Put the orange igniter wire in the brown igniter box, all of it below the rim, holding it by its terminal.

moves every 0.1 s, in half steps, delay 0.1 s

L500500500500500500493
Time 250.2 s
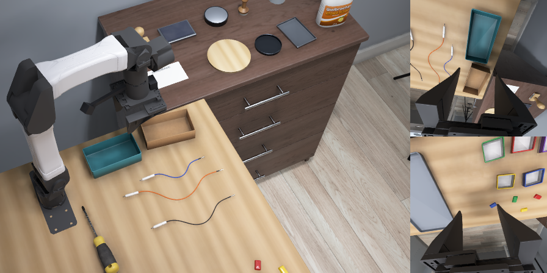C556 R562789313496600499454500589075 L465781445499600499454501589075

L515506497501500498500
L541514493504500495489
L571524488504502493500
L598534481506502490489
L615538480508502488500
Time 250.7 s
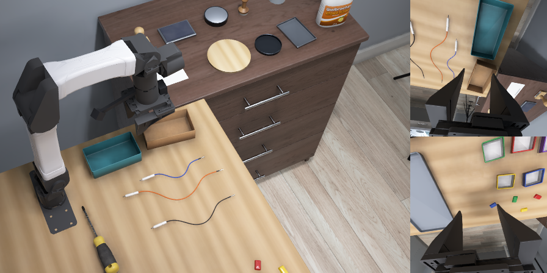C556 R562789313496600499454500589075 L477786443504600501455501589046

L620538477507502485490
L619538478507502485500
L617540477507502485492
L616544478508502488500
L612548477506502490497
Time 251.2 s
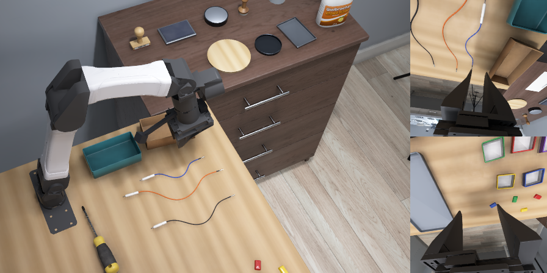C556 R562789313496600499454500589075 L505795437516599507457501590028

L605554479505502491500
L596558480504502493500
L581554483504500495500
L563544488504500495500
L539528491
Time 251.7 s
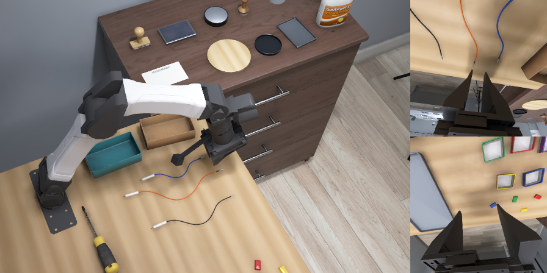C556 R562789313496600499454500589075 L526807433521597510458500591025

hold
L508504499
hold
L504504501500500500496
L504512501500504500500
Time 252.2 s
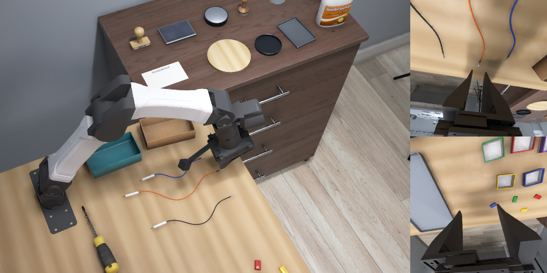C556 R562789313496600499454500589075 L528809432522597510458501591025

L506524500502510501495
L504532498502512501500
L502538501500508500500
L500536500
L501530496499504502500
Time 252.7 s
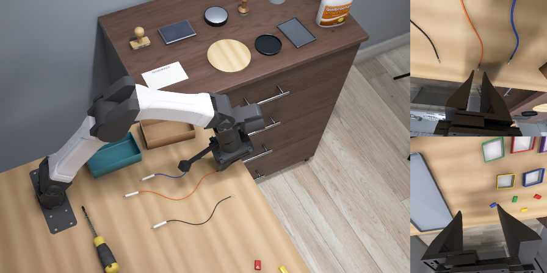C556 R562789313496600499454500589075 L529815433523597509463500593020

L501520496
L498512499
L498508499
L498508499499500502480
hold
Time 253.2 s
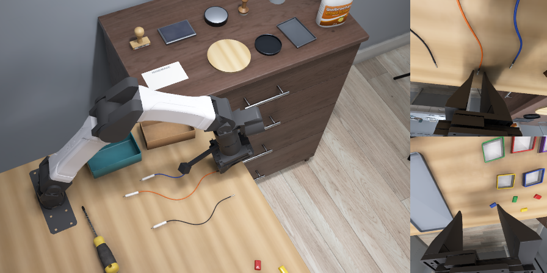C556 R562789313496600499454500589075 L529816433523597509464500593013

hold
hold
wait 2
L495488496500502497500
L491466495501504493500
L481438492503506487500
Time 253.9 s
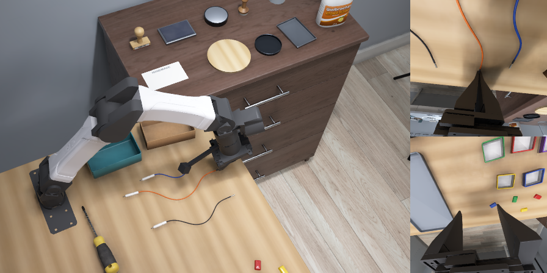C556 R562789313496600499454500589075 L529815433523597509465499593001

L475416489506508481500
L468402485508512475500
L463398484508516472500
L456398483508520470500
L452398482507522467500
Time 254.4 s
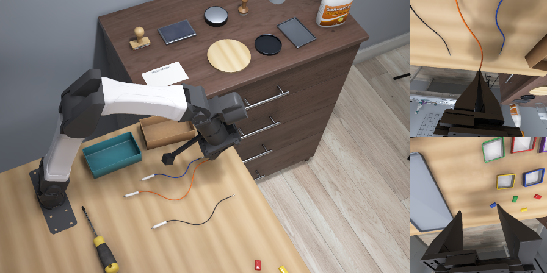C556 R562789313496600499454500589075 L521794430541590512473500596001

L447398478507522467500
L444398476506522466500
L436400476504522464500
L427402477504520464500
L425404477503520466500
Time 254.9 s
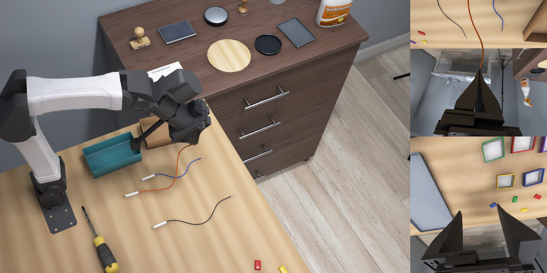C556 R562789313496600499454500589075 L508769426568573506491500600001

L426408479500522466500
L429414481499522467500
L435416486499522467500
L445418500496522470500
L457416516498522472500
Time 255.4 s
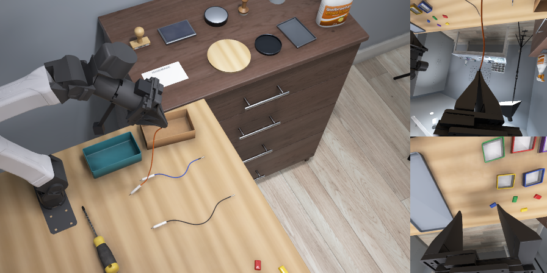C556 R562789313496600499454500589075 L491746422586550492509500600001

L471414533497520473500
L482418545497520476500
L492434562496518480500
L500450574496514483500
L505468583496510486500
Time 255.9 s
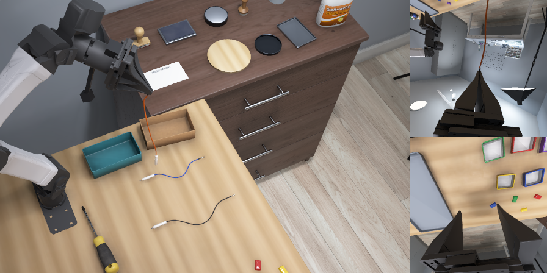C556 R562789313496600499454500589075 L487728433592532477524500597001

L508480586498506487500
L506490585497504492500
L504494578498502493500
L503498571498500493500
L501502557
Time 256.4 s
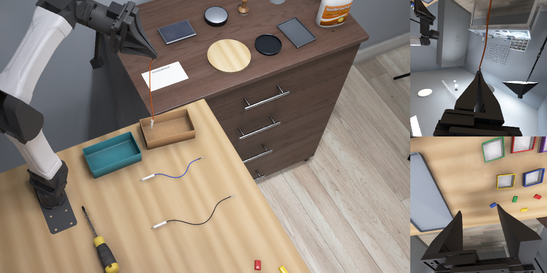C556 R562789313496600499454500589075 L489724454594523473527499596001

L502502547498500496500
L501500538
L499500523
hold
hold
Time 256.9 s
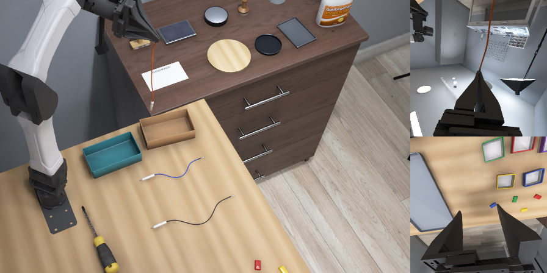C556 R562789313496600499454500589075 L489724463594521474527500596001

hold
hold
hold
hold
hold
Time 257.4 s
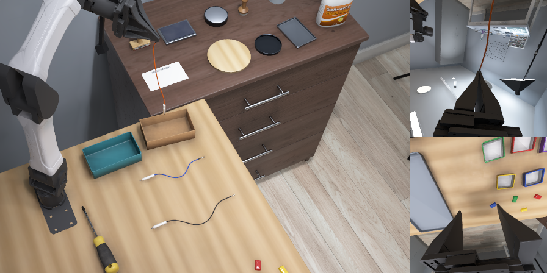C556 R562789313496600499454500589075 L489724463594521473527500596001

hold
hold
hold
hold
hold
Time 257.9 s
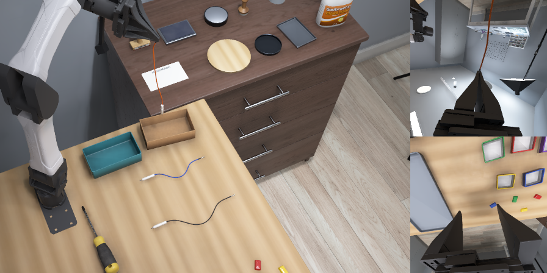C556 R562789313496600499454500589075 L489724463594521473527500596001

hold
hold
hold
hold
hold
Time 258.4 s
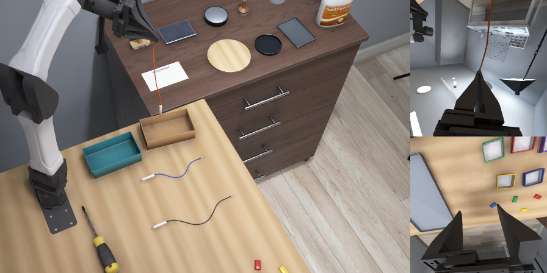C556 R562789313496600499454500589075 L489724463594521473527500596001

hold
hold
hold
hold
hold
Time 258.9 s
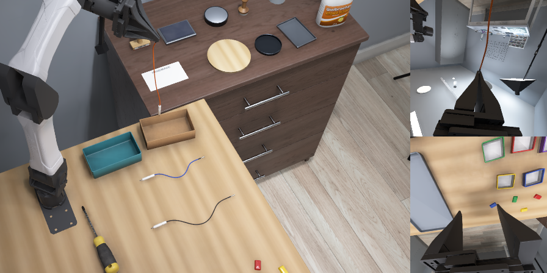C556 R562789313496600499454500589075 L489724463594521474527500596001

hold
hold
L500502500
L500512500500502503500
L498524499502500507500
L497538497502500510500
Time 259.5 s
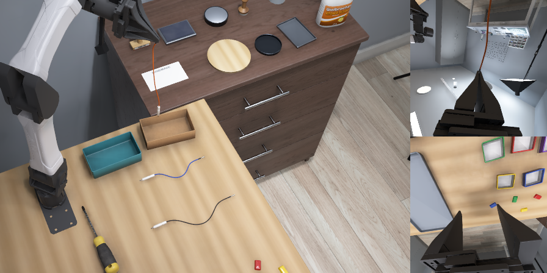C556 R562789313496600499454500589075 L489726463593523473528500596001

L498548496502502510500
L500550497502504507500
L500548497503506503500
L506546500501510498500
L514544502501512496500
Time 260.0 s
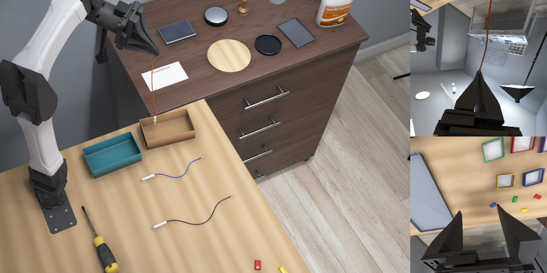C556 R562789313496600499454500589075 L489739463591528470531501595001

L535536509500514494500
L555532516498514496500
L573528526498516499500
L577524530500516503500
L566528528503514505500
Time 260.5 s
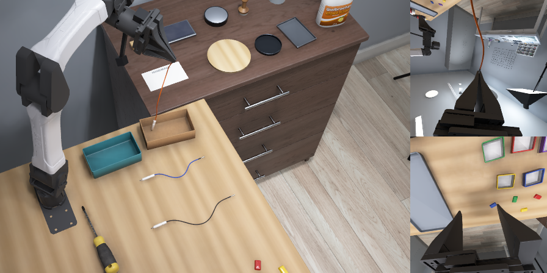C556 R562789313496600499454500589075 L502746467587526458543500590001

L542538518505510512500
L512552510509506521500
L487562502513502527500
L475564495515498531500
L475560492517496536500
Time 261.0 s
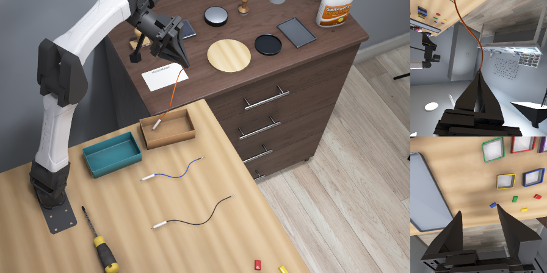C556 R562789313496600499454500589075 L504758469579544458547500588001

L482548490518494537500
L487536491520494535500
L488528490520494535500
L488528490520494535500
L488528490518494534500
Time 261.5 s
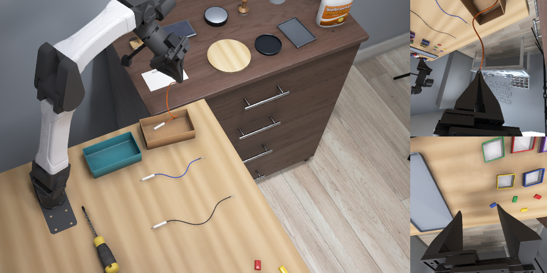C556 R562789313496600499454500589075 L501768466562572470543501590001

L489530491518492534500
L491530492517490533500
L492532491514486530500
L495532490509478523500
L501534490508470518500
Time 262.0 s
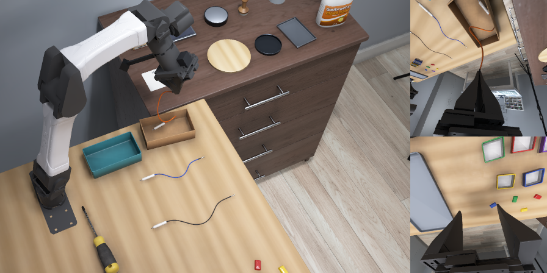C556 R562789313496600499454500589075 L498777464543589484533501594001

L505534491507466514500
L505534491504466511500
L504528495502470510500
L503520497502478507500
L504510498503488503500
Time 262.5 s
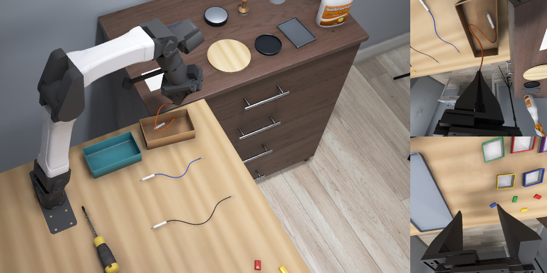C556 R562789313496600499454500589075 L499785462536593497508500600001

L501506498
L498502499500498500500
L500498500
L501498498
hold
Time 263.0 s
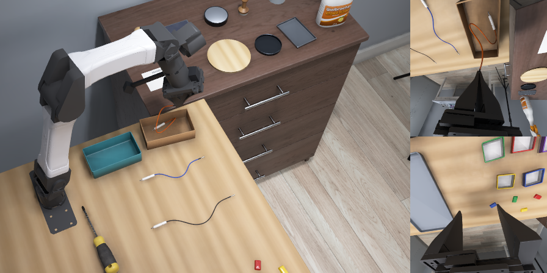C556 R562789313496600499454500589075 L499786462536593497506501600001

hold
hold
hold
hold
hold
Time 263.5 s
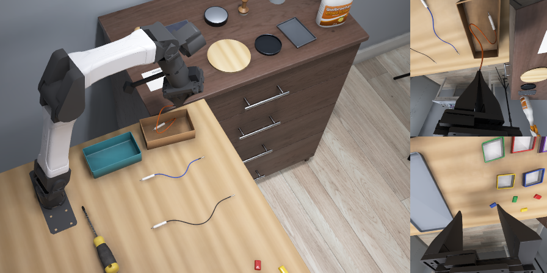C556 R562789313496600499454500589075 L499786462536593497506501600001

hold
hold
hold
hold
hold
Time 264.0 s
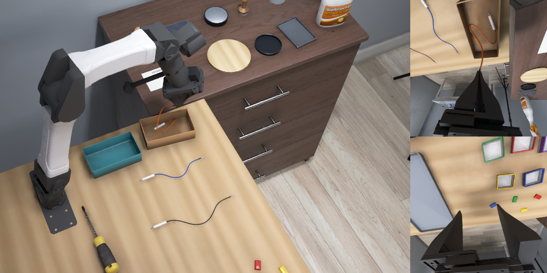C556 R562789313496600499454500589075 L499786462536593497506501600001

hold
hold
hold
hold
L500514503500492503500
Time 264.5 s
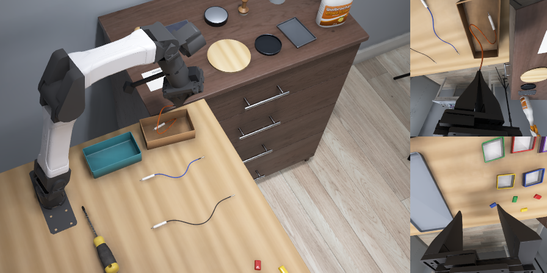C556 R562789313496600499454500589075 L499786462536593497506501600001

L503532505500486506500
L503554508499478510500
L506568508500472513500
L505572504498470514500
L504570498498470514500
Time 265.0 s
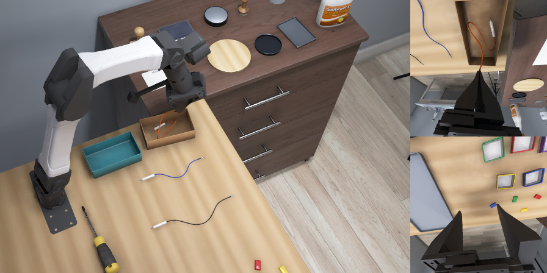C556 R562789313496600499454500589075 L500797464529596503487500599001

L504564495498474511500
L501562496498476511500
L500558497498482511500
L498556499497488510500
L498544499496492507500
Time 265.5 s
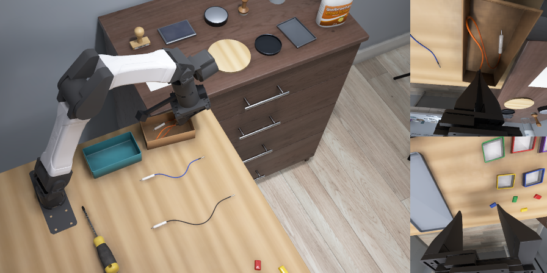C556 R562789313496600499454500589075 L501811463519598506469500595001

L500532497498496506500
L501520496
hold
hold
hold
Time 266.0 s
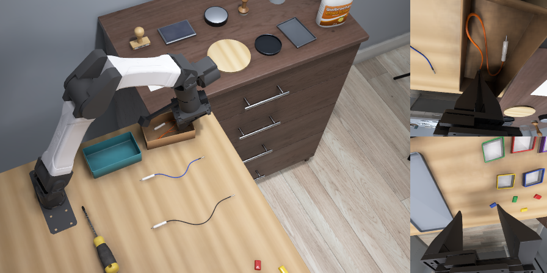C556 R562789313496600499454500589075 L501814463517598505468501595001

hold
hold
hold
hold
hold
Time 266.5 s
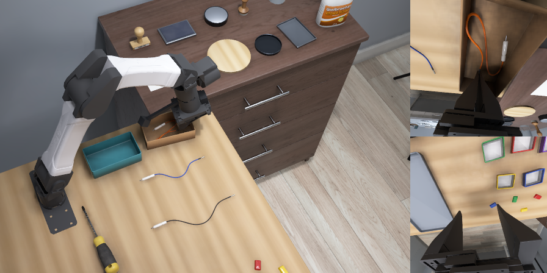C556 R562789313496600499454500589075 L501814463517598505468501595001

hold
hold
hold
hold
hold
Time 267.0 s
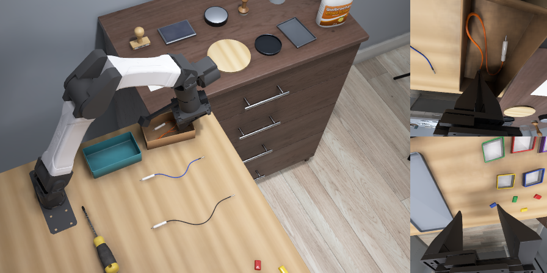C556 R562789313496600499454500589075 L501814463517598505468501595001

hold
hold
hold
hold
hold
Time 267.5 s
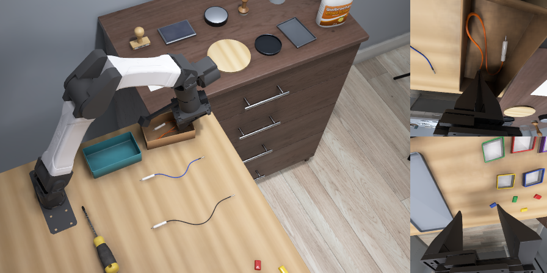C556 R562789313496600499454500589075 L501814463517598505468501595001

hold
hold
hold
L500506500502498501513
hold
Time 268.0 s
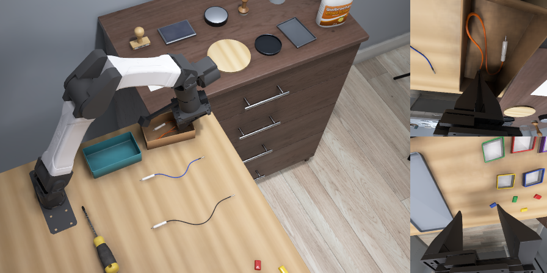C556 R562789313496600499454500589075 L501814463517598506468500595006

hold
hold
hold
L497494500
L496476499
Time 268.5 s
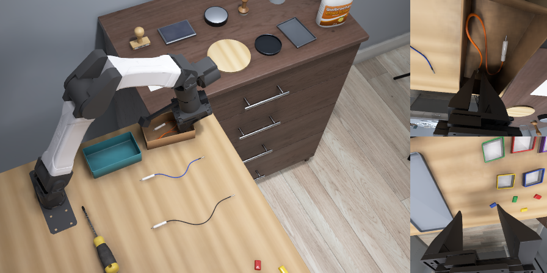C556 R562789313496600499454500589075 L501814463517598506467500594014

L495452496
L493430499
L487414500
L476410498
L461412496
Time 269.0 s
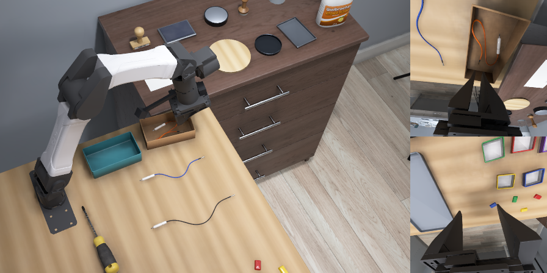C556 R562789313496600499454500589075 L498799462517598505467501595014

L453416496
L454428498
L462444499
L476464498500502500500
hold
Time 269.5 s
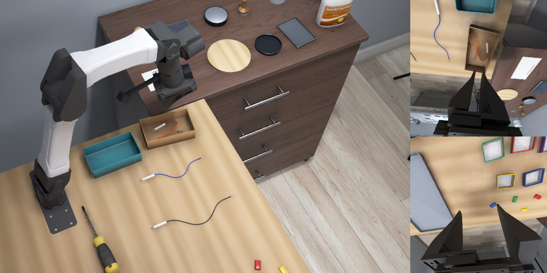C556 R562789313496600499454500589075 L488785461516599505467500595014

L497490500
hold
hold
hold
hold
